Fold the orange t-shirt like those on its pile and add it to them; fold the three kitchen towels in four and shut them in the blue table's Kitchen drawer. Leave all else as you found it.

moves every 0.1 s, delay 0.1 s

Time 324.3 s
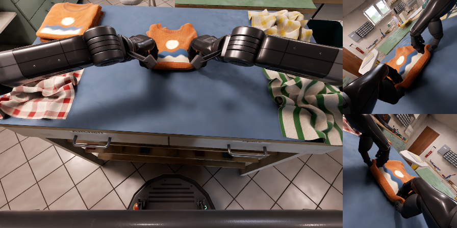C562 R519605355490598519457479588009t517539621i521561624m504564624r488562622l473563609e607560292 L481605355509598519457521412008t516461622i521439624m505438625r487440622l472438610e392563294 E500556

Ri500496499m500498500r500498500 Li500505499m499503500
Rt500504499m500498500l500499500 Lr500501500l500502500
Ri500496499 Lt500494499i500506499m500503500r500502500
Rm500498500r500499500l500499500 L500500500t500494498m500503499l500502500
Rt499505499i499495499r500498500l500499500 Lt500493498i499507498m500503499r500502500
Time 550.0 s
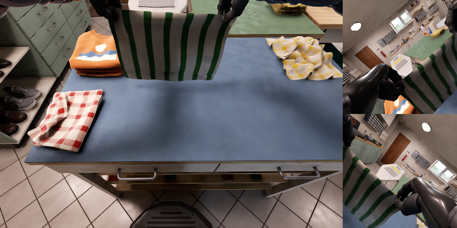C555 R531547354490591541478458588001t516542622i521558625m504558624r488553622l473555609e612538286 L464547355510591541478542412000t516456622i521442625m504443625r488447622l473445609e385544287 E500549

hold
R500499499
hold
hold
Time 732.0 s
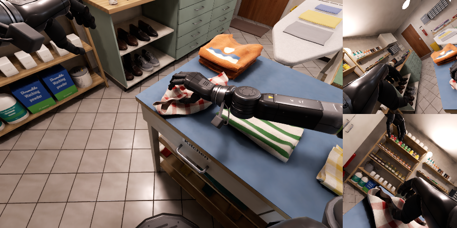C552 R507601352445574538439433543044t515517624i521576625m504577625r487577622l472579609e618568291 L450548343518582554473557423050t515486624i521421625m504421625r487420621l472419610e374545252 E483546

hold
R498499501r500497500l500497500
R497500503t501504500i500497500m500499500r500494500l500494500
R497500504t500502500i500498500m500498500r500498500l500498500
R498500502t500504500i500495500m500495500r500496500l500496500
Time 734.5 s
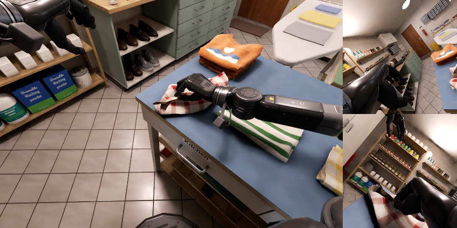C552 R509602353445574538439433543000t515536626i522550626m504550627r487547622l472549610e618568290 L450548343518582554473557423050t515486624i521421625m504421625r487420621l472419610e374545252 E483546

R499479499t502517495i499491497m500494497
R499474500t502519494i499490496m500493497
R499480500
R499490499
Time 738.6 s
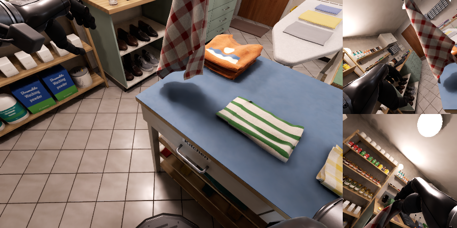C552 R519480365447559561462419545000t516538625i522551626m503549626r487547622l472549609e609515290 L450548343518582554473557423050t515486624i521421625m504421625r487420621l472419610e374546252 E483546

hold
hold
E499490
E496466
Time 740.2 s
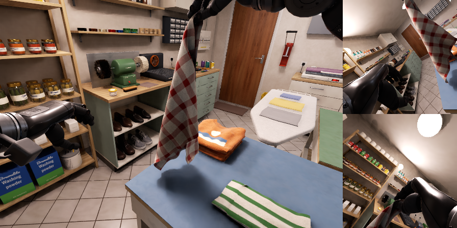C526 R512490362444559558459419543000t516538625i522551626m503549626r487547622l472549609e606524292 L445558337516582555477557421050t515486624i521421625m504421625r487420621l472419610e373555242 E480520

hold
hold
hold
hold
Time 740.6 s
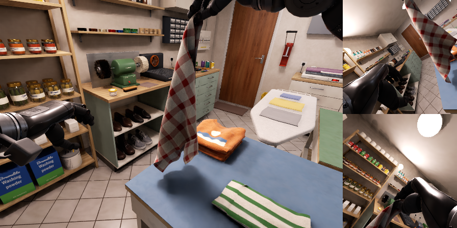C526 R512490362444559558459419543000t516538625i522551626m503549626r487547622l472549609e606524292 L445558337516582555477557421050t515486624i521421625m504421625r487420621l472419610e373555242 E480520

hold
hold
hold
hold
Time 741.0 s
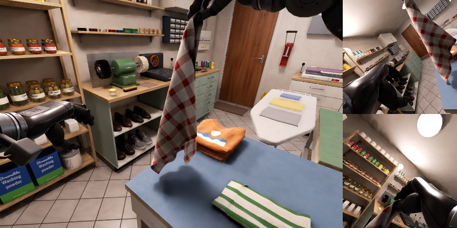C526 R512490362444559558459419543000t516538625i522551626m503549626r487547622l472549609e606524292 L445558337516582555477557421050t515486624i521421625m504421625r487420621l472419610e373555242 E480520

hold
hold
hold
hold
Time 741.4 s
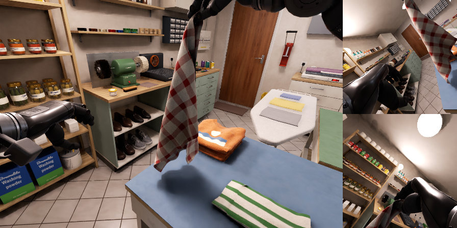C526 R512490362444559558459419543000t516538625i522551626m503549626r487547622l472549609e606524292 L445558337516582555477557421050t515486624i521421625m504421625r487420621l472419610e373555242 E480520

hold
hold
hold
hold
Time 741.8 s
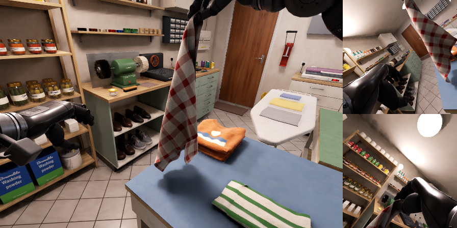C526 R512490362444559558459419543000t516538625i522551626m503549626r487547622l472549609e606524292 L445558337516582555477557421050t515486624i521421625m504421625r487420621l472419610e373555242 E480520

hold
hold
hold
hold
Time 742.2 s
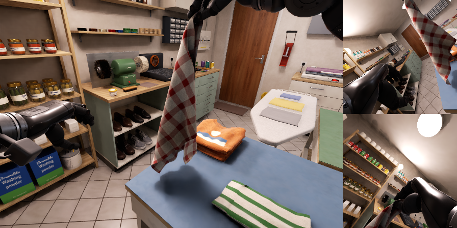C526 R512490362444559558459419543000t516538625i522551626m503549626r487547622l472549609e606524292 L445558337516582555477557421050t515486624i521421625m504421625r487420621l472419610e373555242 E480520

hold
hold
hold
hold
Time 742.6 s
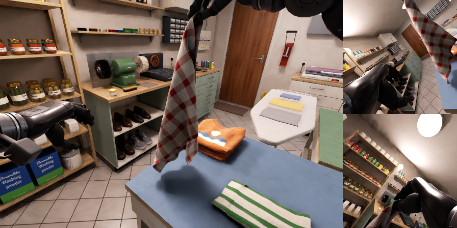C526 R512490362444559558459419543000t516538625i522551626m503549626r487547622l472549609e606524292 L445558337516582555477557421050t515486624i521421625m504421625r487420621l472419610e373555242 E480520

hold
hold
hold
hold
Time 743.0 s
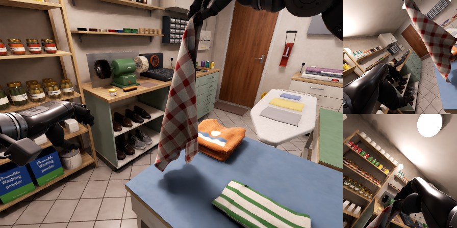C526 R512490362444559558459419543000t516538625i522551626m503549626r487547622l472549609e606524292 L445558337516582555477557421050t515486624i521421625m504421625r487420621l472419610e373555242 E480520

hold
hold
hold
hold
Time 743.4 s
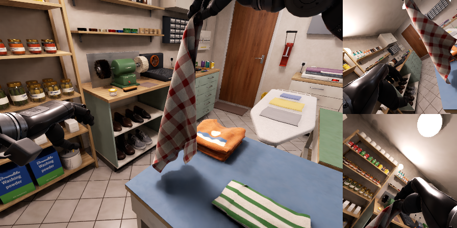C526 R512490362444559558459419543000t516538625i522551626m503549626r487547622l472549609e606524292 L445558337516582555477557421050t515486624i521421625m504421625r487420621l472419610e373555242 E480520

hold
hold
hold
hold
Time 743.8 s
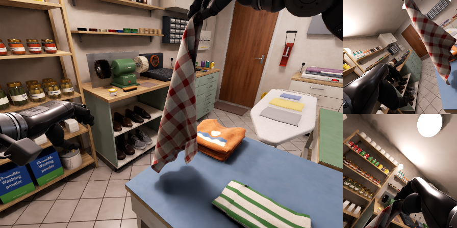C526 R512490362444559558459419543000t516538625i522551626m503549626r487547622l472549609e606524292 L445558337516582555477557421050t515486624i521421625m504421625r487420621l472419610e373555242 E480520

hold
hold
hold
hold
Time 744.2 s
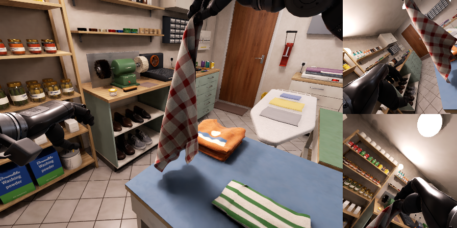C526 R512490362444559558459419543000t516538625i522551626m503549626r487547622l472549609e606524292 L445558337516582555477557421050t515486624i521421625m504421625r487420621l472419610e373555242 E480520

hold
hold
hold
hold
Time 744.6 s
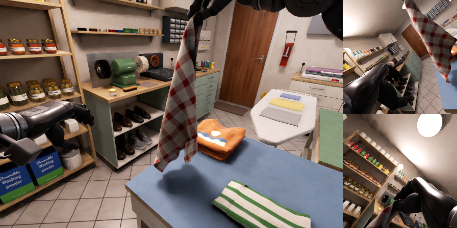C526 R512490362444559558459419543000t516538625i522551626m503549626r487547622l472549609e606524292 L445558337516582555477557421050t515486624i521421625m504421625r487420621l472419610e373555242 E480520

hold
hold
hold
hold
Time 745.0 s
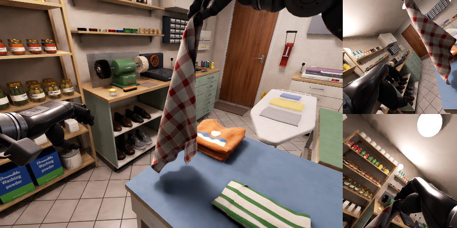C526 R512490362444559558459419543000t516538625i522551626m503549626r487547622l472549609e606524292 L445558337516582555477557421050t515486624i521421625m504421625r487420621l472419610e373555242 E480520

hold
hold
hold
hold
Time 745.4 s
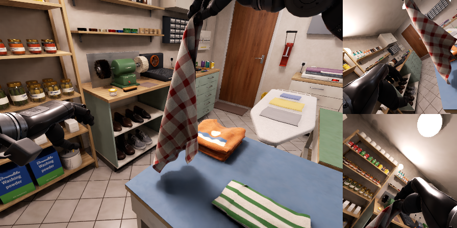C526 R512490362444559558459419543000t516538625i522551626m503549626r487547622l472549609e606524292 L445558337516582555477557421050t515486624i521421625m504421625r487420621l472419610e373555242 E480520

hold
hold
hold
hold
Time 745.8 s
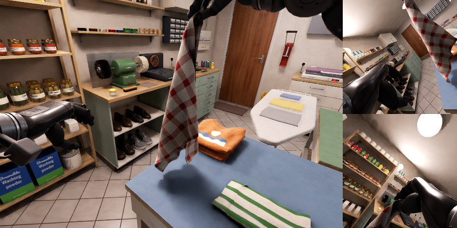C526 R512490362444559558459419543000t516538625i522551626m503549626r487547622l472549609e606524292 L445558337516582555477557421050t515486624i521421625m504421625r487420621l472419610e373555242 E480520

hold
hold
hold
hold
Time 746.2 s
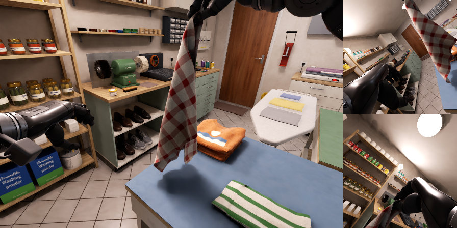C526 R512490362444559558459419543000t516538625i522551626m503549626r487547622l472549609e606524292 L445558337516582555477557421050t515486624i521421625m504421625r487420621l472419610e373555242 E480520

hold
hold
hold
hold
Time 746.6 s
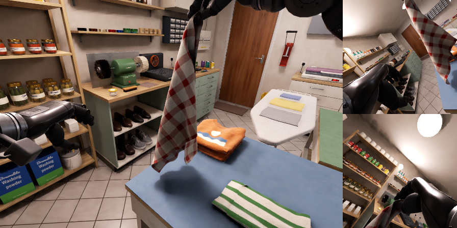C526 R512490362444559558459419543000t516538625i522551626m503549626r487547622l472549609e606524292 L445558337516582555477557421050t515486624i521421625m504421625r487420621l472419610e373555242 E480520

hold
hold
hold
hold
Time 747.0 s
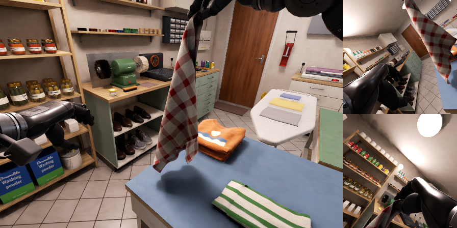C526 R512490362444559558459419543000t516538625i522551626m503549626r487547622l472549609e606524292 L445558337516582555477557421050t515486624i521421625m504421625r487420621l472419610e373555242 E480520

hold
hold
hold
hold
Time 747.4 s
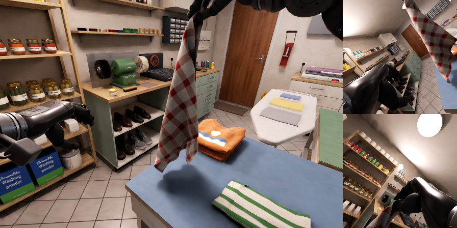C526 R512490362444559558459419543000t516538625i522551626m503549626r487547622l472549609e606524292 L445558337516582555477557421050t515486624i521421625m504421625r487420621l472419610e373555242 E480520

hold
hold
hold
hold
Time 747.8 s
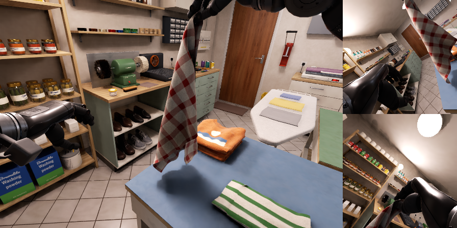C526 R512490362444559558459419543000t516538625i522551626m503549626r487547622l472549609e606524292 L445558337516582555477557421050t515486624i521421625m504421625r487420621l472419610e373555242 E480520

hold
hold
hold
hold
hold
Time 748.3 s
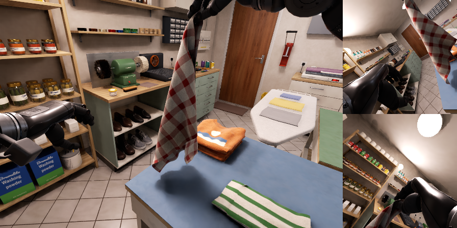C526 R512490362444559558459419543000t516538625i522551626m503549626r487547622l472549609e606524292 L445558337516582555477557421050t515486624i521421625m504421625r487420621l472419610e373555242 E480520

hold
hold
hold
hold
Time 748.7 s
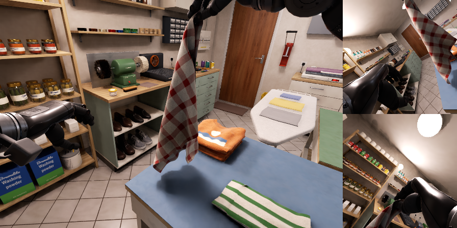C526 R512490362444559558459419543000t516538625i522551626m503549626r487547622l472549609e606524292 L445558337516582555477557421050t515486624i521421625m504421625r487420621l472419610e373555242 E480520

R499498499500504500500e498500502 L504498499500498495500
R498498499500508500500e496498502 L508498499499495491500
R496499498500510500500 L512498499499494488500
R497499498500510500500 L512497498499493488500
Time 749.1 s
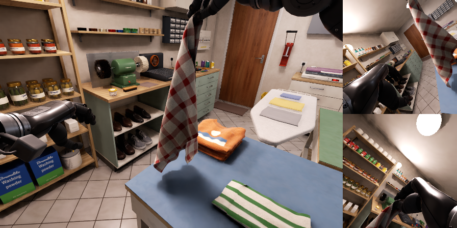C526 R512489362449559563463419546000t516538625i522551626m503549626r487547622l472549609e605523292 L448557337521581555487558420050t515486624i521421625m504421625r487420621l472419610e374557244 E480520

R497498498500510500500e494495503 L512497498499493488500
R497498498500510500500 L511498498499493489500
R496499498500510500500 L511498499499493488500
R497499499501510500500e492495504 L512499499499494488500
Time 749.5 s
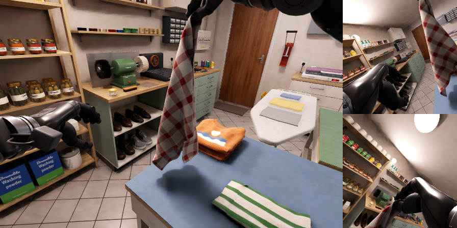C526 R511489363458559569470419551000t516538625i522551626m503549626r487547622l472549609e602521293 L453557337528578556504558418050t515486624i521421625m504421625r487420621l472419610e376559248 E480520

R497499498501510500500 L512498499499494488500
R497499498500510500500 L512498499499493488500e507503511
R497498498500510500500 L511498499499493488500
R497498498500510499500 L512498498500493489500
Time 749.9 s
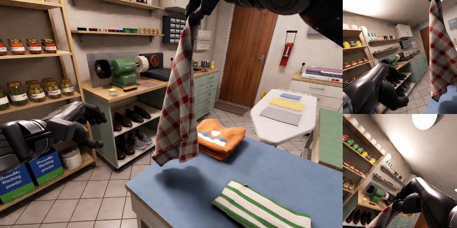C526 R510490363467559574477419554000t516538625i522551626m503549626r487547622l472549609e599519294 L458556337536573558520554419050t515486624i521421625m504421625r487420621l472419610e379561252 E480520

R497499499500510499500 L511499498499493489500
R496499499500510500500 L512498499499493488500
R497499499500510500500 L512498499499494488500
R497498498500510500500 L512498499499494488500
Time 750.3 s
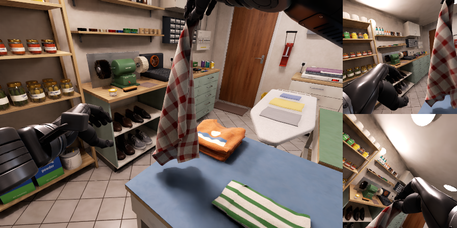C526 R510490363477559577484419557000t516538625i522551626m503549626r487547622l472549609e595515295 L462556337541568561536549421050t515486624i521421625m504421625r487420621l472419610e383564258 E480520

R497498499500510500500 L512498498499493488500
R497498499501510500500e485492504 L512498498499493488500
R497499499501510499500 L512498498499493489500
R497499499500511499500e483495506 L512498499499494489500
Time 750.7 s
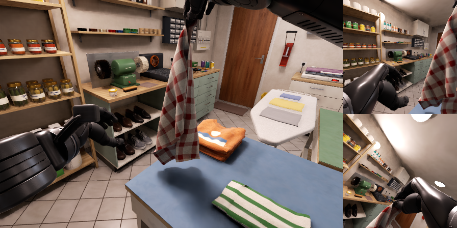C526 R509490364488558580491419558000t516538625i522551626m503549626r487547622l472549609e589511296 L467556337546562564550541424050t515486624i521421625m504421625r487420621l472419610e388567263 E480520

R497499499500511500500 L511499499499493489500
R496499499500510500500 L511499499499493488500e514504513
R496498499500510500500 L512498499499493488500
R497498499500510500500 L513498498499494488500
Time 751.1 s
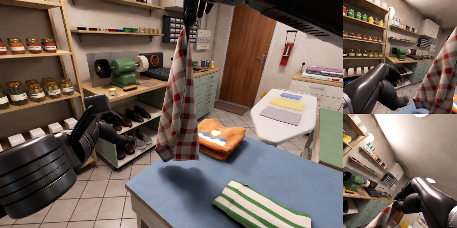C526 R508489364499559581500419559000t516538625i522551626m503549626r487547622l472549609e583508297 L472555337550555567563531428050t515486624i521421625m504421625r487420621l472419610e394568268 E480520

R497498499500510500500 L512499498499494488500
R497499499500510500500 L512498498499493488500
R496499499500510500500 L512498499499493489500
R497499500500510500500 L512499499499493489500
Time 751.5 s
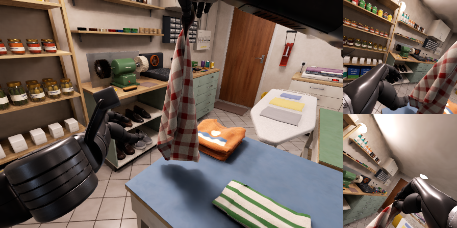C526 R508489364510559580508419559000t516538625i522551626m503549626r487547622l472549609e576505297 L477554337552548571573519434050t515486624i521421625m504421625r487420621l472419610e401570273 E480520

R497499500501510500500 L512499499499493488500
R497499499501510500500 L512499498499493488500
R496499499500510499500 L513498498500494488500e519503510
R497498499500510500500 L512498498500494489500
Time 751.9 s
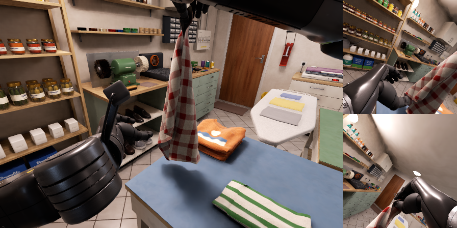C526 R507489364521559578515419557000t516538625i522551626m503549626r487547622l472549609e568502297 L482554337552541575580505441050t515486624i521421625m504421625r487420621l472419610e409573277 E480520

L508498498500496493500
hold
L500499499
R499499498 L499499499500500500500
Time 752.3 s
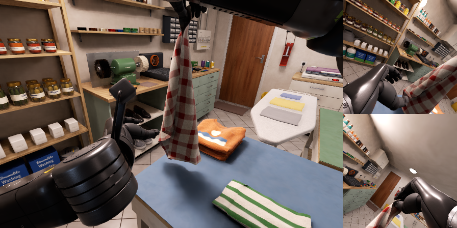C526 R507489364525559577519419556000t516538625i522551626m503549626r487547622l472549609e565501297 L484553337552538577583500444050t515486624i521421625m504421625r487420621l472419610e412573279 E480520

hold
hold
hold
R499499498
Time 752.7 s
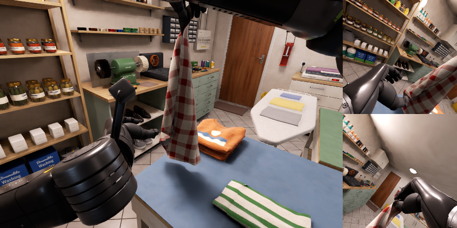C526 R507489364525559577519419556000t516538625i522551626m503549626r487547622l472549609e565501297 L484553337552538577583500444050t515486624i521421625m504421625r487420621l472419610e412573279 E480520

hold
hold
hold
hold
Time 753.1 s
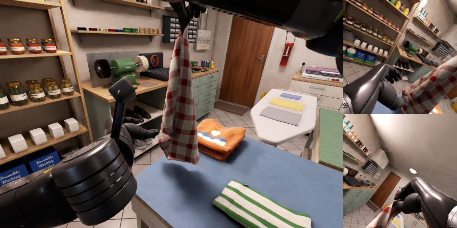C526 R507489364525559577519419556000t516538625i522551626m503549626r487547622l472549609e565501297 L484553337552538577583500444050t515486624i521421625m504421625r487420621l472419610e412573279 E480520

hold
hold
hold
hold
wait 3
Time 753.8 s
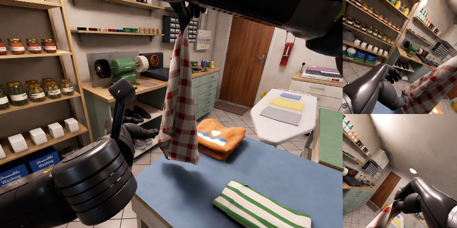C526 R507489364525559577519419556000t516538625i522551626m503549626r487547622l472549609e565501297 L484553337552538577583500444050t515486624i521421625m504421625r487420621l472419610e412573279 E480520

hold
hold
hold
hold
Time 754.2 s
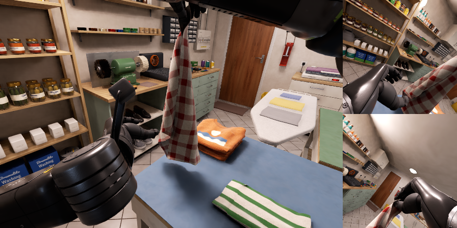C526 R507489364525559577519419556000t516538625i522551626m503549626r487547622l472549609e565501297 L484553337552538577583500444050t515486624i521421625m504421625r487420621l472419610e412573279 E480520

hold
hold
hold
L503501504500502500500t500499500r500501500
L506503510500504500500t500498500i500501500m500501500l500501500
